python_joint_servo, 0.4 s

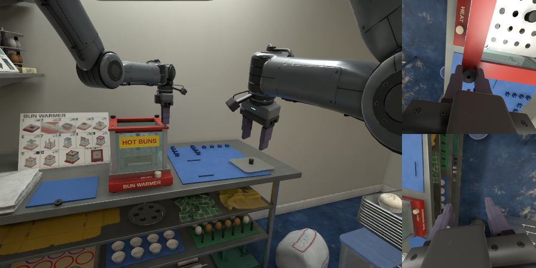R joints -32 17 -18 137 29 -82 41, 295 -226 319, 34 0 -94, -67 -70 -24, 56. L joints 31 -6 -10 65 3 -96 128, 594 138 294, 0 0 -100, 88 48 0, 24. Torso joints 774. Base. Camera -331 -153 482, 96 13 -25, 15 -99 5
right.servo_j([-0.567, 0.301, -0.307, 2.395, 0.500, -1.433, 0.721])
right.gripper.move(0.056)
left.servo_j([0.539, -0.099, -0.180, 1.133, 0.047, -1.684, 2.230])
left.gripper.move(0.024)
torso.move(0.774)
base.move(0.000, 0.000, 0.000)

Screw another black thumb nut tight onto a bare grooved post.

left.servo_j([0.536, -0.100, -0.180, 1.107, 0.050, -1.655, 2.227])
left.gripper.move(0.000)
